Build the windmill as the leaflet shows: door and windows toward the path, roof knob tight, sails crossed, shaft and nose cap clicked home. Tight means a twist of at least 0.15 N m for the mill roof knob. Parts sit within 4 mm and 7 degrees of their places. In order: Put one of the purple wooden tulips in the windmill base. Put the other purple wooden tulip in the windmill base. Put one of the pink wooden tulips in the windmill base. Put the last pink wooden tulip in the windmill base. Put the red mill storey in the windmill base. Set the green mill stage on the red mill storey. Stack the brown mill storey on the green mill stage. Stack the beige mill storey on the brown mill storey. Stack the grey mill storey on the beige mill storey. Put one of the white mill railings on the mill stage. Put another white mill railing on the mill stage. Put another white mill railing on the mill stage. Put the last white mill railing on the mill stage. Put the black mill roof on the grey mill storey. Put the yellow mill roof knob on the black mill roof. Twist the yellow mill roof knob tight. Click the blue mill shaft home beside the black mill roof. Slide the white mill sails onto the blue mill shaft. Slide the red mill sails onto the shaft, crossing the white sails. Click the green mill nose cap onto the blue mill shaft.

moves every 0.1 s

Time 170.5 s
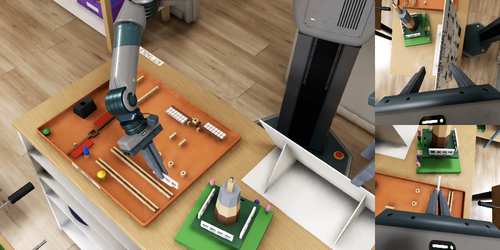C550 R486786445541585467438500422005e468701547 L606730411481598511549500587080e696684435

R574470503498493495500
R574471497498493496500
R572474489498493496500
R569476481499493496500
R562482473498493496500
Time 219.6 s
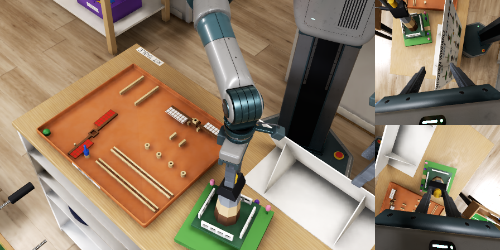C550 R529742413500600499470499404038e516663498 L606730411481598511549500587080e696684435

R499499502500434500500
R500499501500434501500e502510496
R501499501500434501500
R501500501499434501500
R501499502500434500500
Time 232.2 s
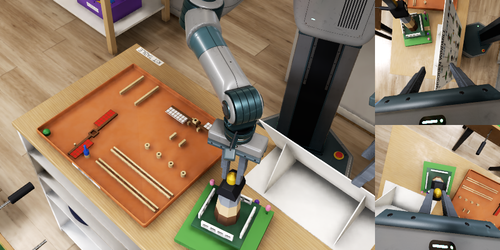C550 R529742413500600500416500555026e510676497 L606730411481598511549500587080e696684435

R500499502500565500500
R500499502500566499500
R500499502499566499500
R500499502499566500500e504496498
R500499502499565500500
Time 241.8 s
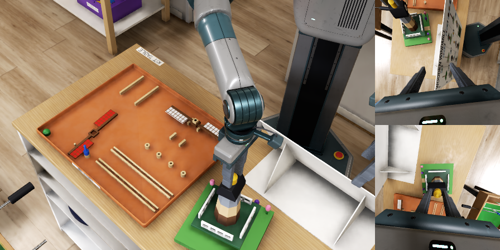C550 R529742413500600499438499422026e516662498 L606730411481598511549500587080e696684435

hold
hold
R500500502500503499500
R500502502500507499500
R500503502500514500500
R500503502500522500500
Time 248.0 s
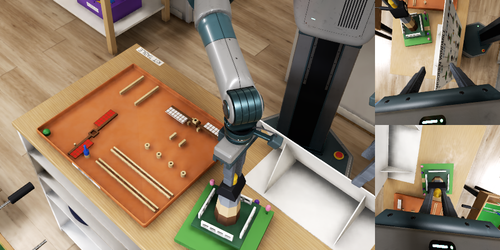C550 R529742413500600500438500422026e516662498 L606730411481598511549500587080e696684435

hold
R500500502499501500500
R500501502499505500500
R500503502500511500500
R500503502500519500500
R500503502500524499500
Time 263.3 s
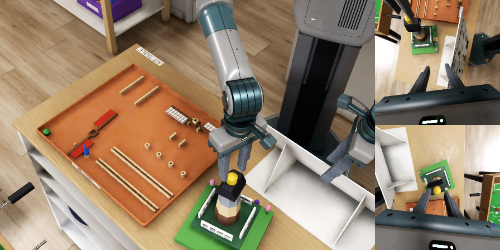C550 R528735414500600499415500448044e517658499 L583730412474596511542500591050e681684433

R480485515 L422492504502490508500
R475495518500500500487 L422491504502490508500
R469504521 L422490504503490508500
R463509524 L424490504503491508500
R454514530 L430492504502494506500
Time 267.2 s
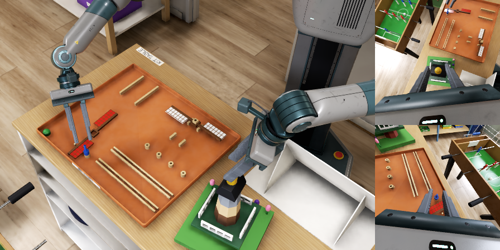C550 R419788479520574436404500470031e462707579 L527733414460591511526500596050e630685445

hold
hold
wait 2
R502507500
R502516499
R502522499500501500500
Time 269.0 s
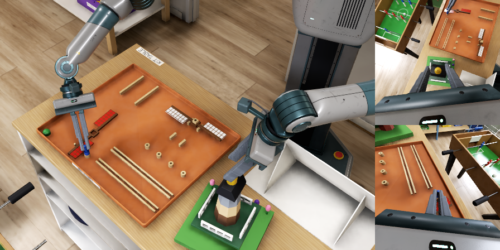C550 R419799479519574436404500471006e463712575 L527733414460591511526500596050e630685445

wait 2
R502492500 L503508501
R503485500 L503517500
R509476498500499501500 L503523500500500499500
R518471495498498502500e496481512 L503521500
R535467490493493504500 L503515501
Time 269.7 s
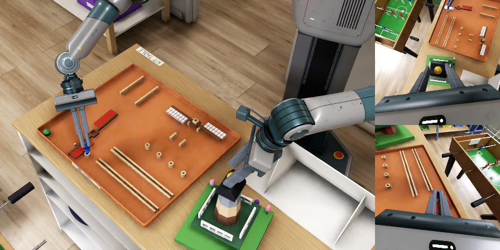C550 R421792478519574436404499470006e462708579 L527740414461591511526500596050e630689445

R549466485487488509500 L503511501
R562465480483484513500 L502505501
R568465478480483515500
R571466477479483516500
R572468477479484517500 L501499501500500500464
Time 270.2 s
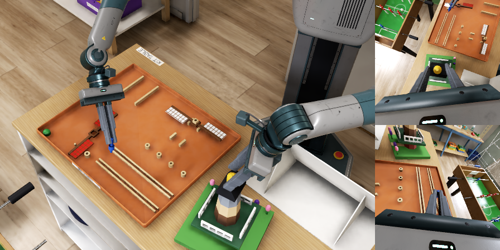C550 R446778469521561424415472455006e462703594 L528743414461591511526500596050e631691444

R573469477479485518500
R573470476478486519500
R573470476478487520500
R573471476478488520500
R573471476479490521500
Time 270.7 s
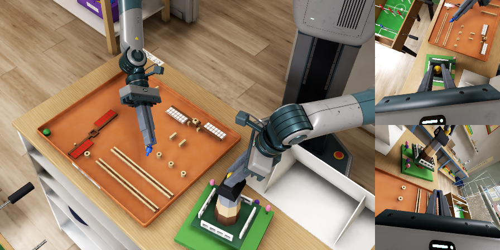C550 R478766458522541412439435454006e462706597 L527743414461591511526499596025e630691445

R573471476479491521500
R573471476478492522500
R573472476478493522500
R573473476478494522500
R572475476479496522500
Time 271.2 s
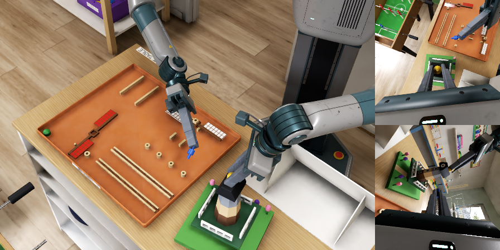C550 R506756448523521405468410472006e463713585 L527743414461591511526499596025e630691445

R568478477480497521500
R561481478482499519500
R552486481486499515500e511517453
R544490482490500510500e511512456
R533496484e510509464
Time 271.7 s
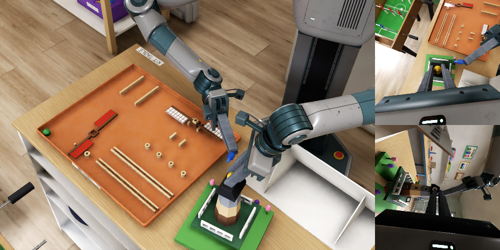C550 R534747437523501403498400498006e467721565 L527743414461591511526499596025e630691445

R523502485498500502500
R512505489
R505506492
R501505495
R499505497
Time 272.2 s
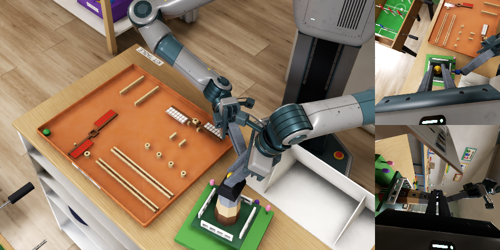C550 R540749432523500403499400500006e469724557 L527743414461591511526499596025e630691445

hold
hold
hold
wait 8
R501500500
hold
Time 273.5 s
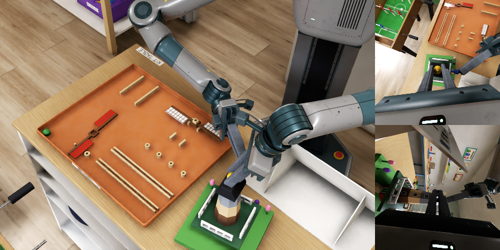C550 R539750431523500403499400500006e469724557 L527743414461591511526499596025e630691445

hold
hold
R501499498499502501500
R501500495499504501500
R501501493
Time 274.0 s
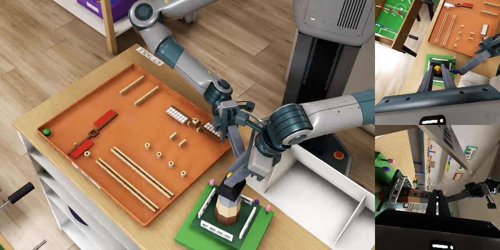C550 R539751430520499402500400501006e470725556 L527743414461591511526499596025e630691445

R501500494499503500500
R499499495
R498498497
R498498496
R498499496
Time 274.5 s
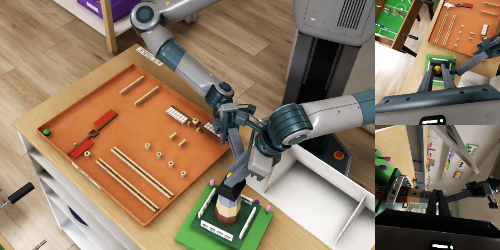C550 R538751428518499402500400501006e471726554 L527743414461591511526500596025e630691445

R497499494
R497499494
R498499496
R500499498
hold
hold
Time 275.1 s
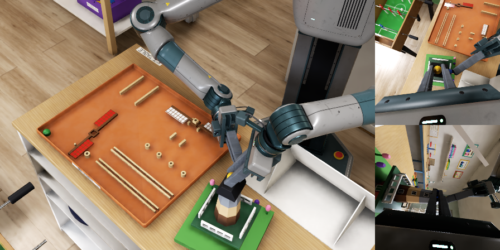C550 R537751426518498402500400502006e471726553 L527743414461591511526500596025e630691445

R501499499
R500499497 L502499502
R500499496 L503498503
R499499494 L503498504
R499499492 L504498505
R498499491 L504498506
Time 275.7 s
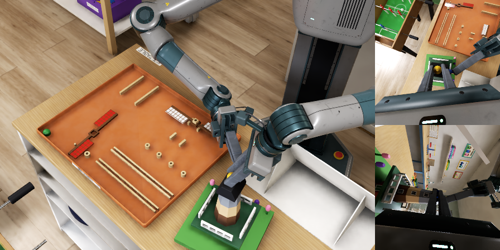C550 R537751425519498402500400502007e471726553 L527743414461591510526500597026e631691444

R498499491
hold
L504498507
R498499492
R499499495 L503498505
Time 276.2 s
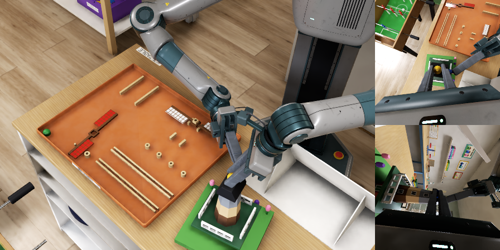C550 R537751425520498402500400502006e471726553 L528743414460591510525501597026e632691444

R500499499 L502499504
R501499502 L501499503
R501499504e500497498 L501499502
R502499504e500497498 L501499501
hold
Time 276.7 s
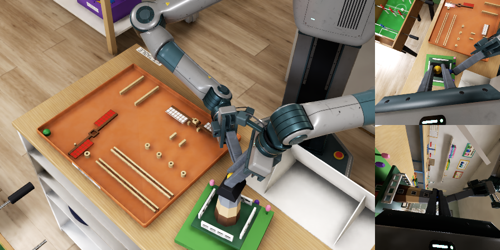C550 R537751425519499402500400501007e471726553 L528743414461591511526500597026e631691444

hold
hold
R502499503 L502499501
R502499502500500500515 L502499502
R501499501
hold
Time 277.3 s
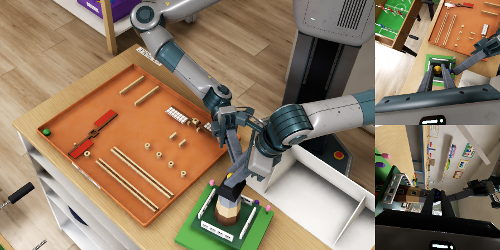C550 R537751425519499402500400501020e471725553 L528743414461591511526500597025e630691444

hold
R502499503500500500539
R504499513
R506499525
R506499537
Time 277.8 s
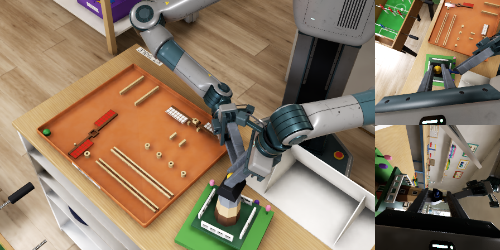C550 R537751429519499402500400501060e470726555 L528743414461591511526500596025e630691444

R504500546502499499500
R497506554509497493500e485485544
R489512561518495485500e482471556
R480519565526494479500
R475523566531495477500
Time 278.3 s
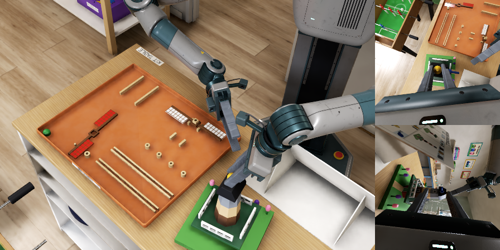C550 R534755452524513404486402483060e464718576 L528743414461591511526500596025e630691445

R475523558529496479500
R478520549526498482500
R480519542523499485500
R484514533519500488500
R489509523513501492500
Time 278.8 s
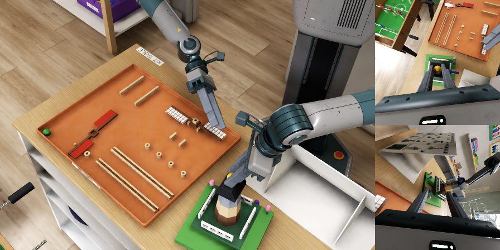C550 R524764474534541415462423448060e462703599 L528743414461591511526500596025e630691445

R493506514508501495500
R495505510506500497500
R496505510506500497500
R496504510506500497500e500493504
R496504510506501497500e500494502
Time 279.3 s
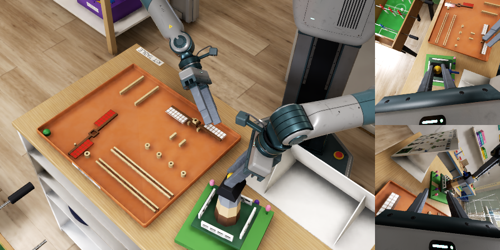C550 R521767479536547420457432441060e463698602 L528743414461591511526500596025e630691445

R496504510505501497500
R496504510505501497500
R496505510506501497500
R495504510506501498500
R495504510506501498500e500489499
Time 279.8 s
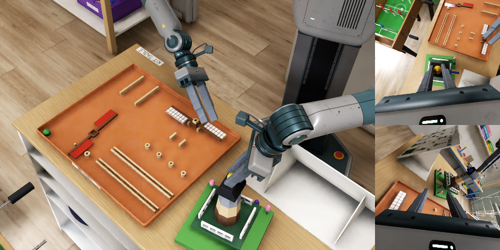C550 R519769484537552423453440436060e463694604 L528743414461591511526500596025e630691445

R496504510506500498500e500493503
R495505511506501497500e501498505
R494506512507501497500e501500506
R493506513507502496500e502501509
R494506515508502496500e503501507
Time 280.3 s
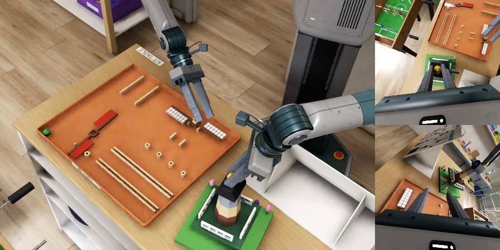C550 R515772488538558428449448431060e463693608 L528743414461591511526500596025e630691445

R494507515508502496500e502502507
R495507515509502497500e500503507
R494507514509502496500e502504506
R494506514509502496500e502504506
R494507515508502496500e503503506
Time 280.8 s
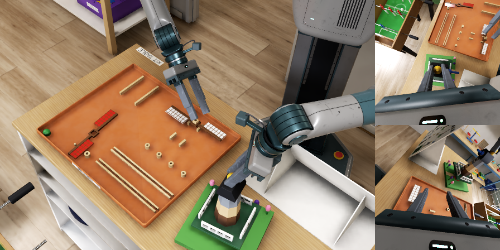C550 R512776494540564435444461427060e465695613 L528743414461591511526500596025e630691445

R490511521512503496500e503505509
R481520534521506493500e503506511
R475527544527508491500
R474530544527509492500
R480529536522507494500
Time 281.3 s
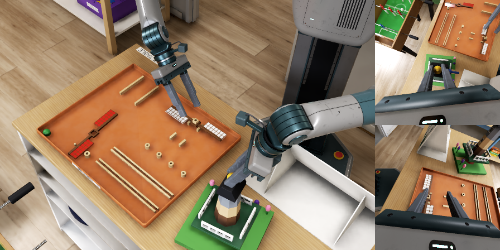C550 R504785509543577452434490425060e466698619 L528743414461591511526500596025e630691445

R486526525513504498500
R492522516506502499500
R496517509e499500493
R499512504e498499492
hold
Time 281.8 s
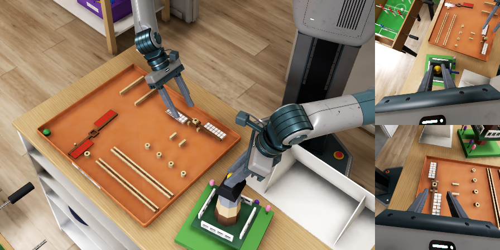C550 R499794516543580459431500427060e466699618 L528743414461591511526500596025e630691445

hold
R501499501500500501500
hold
hold
hold
hold
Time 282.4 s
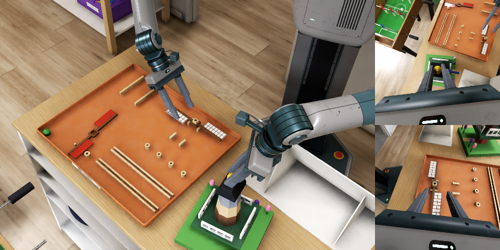C550 R499795516543581459431500427060e466699617 L528743414461591511526500596025e630691445

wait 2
R501506500500499500500
R501514500
R501518500
R501516501500499500500e497501485
R501512501e498502489
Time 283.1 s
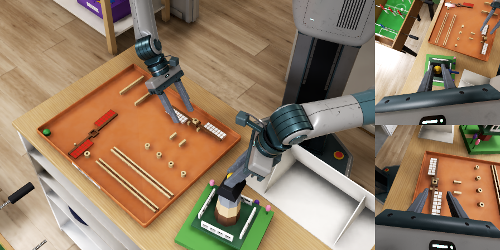C550 R499801515543581460432500427060e465698613 L528743414461591511526500596025e630691445

R502508501e499503492
R501504500e499502494
hold
hold
hold
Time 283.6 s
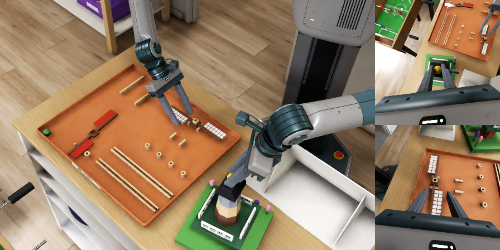C550 R499803515544581460432500426060e464699611 L528743414461591511526500596025e630691445

hold
R502498501500500500460
R502498501500500500460
R502498501500500500460
R501499501500500501490
R501499501500500501490
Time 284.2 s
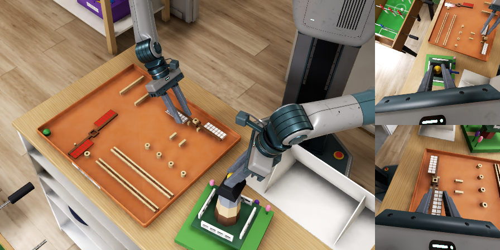C550 R499803515543581460432500426036e464699612 L528743414461591511526500596025e630691445

R501499501500500500490
hold
hold
hold
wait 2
R500490496
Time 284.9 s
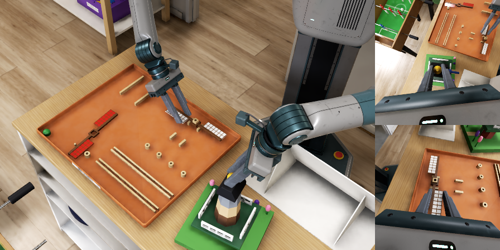C550 R499803515544581460432500426036e464699612 L528743414461591511526500596025e630691445

R498481490498499502500
R495470476493496506500e500500499 Le495501502
R493464463486491510500e499501495 Le495501502
R493459449480487515500e498499487
R494456440476485520500e496496480
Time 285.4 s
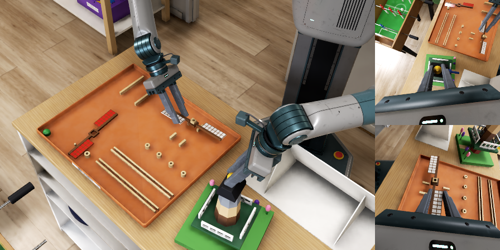C550 R496792504539579453440483422036e464699611 L528743414461591511526500596025e630691445

R499454436475484523500e495495474
R504452435475485525500
R511451437476485526500
R518450440477486527500
R525451445479486528500e496499463 Le495501502
